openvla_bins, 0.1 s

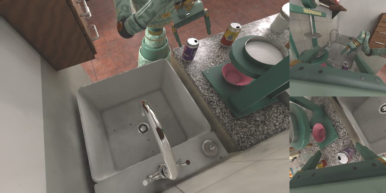R 210 -251 573, 47 65 60, -88 29 38, 110. L 431 -458 469, -63 74 -23, -75 -51 42, 110. Camera 934, -5 -46 -89

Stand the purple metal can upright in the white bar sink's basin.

130 125 129 120 118 121 254 128 128 128 128 128 128 255
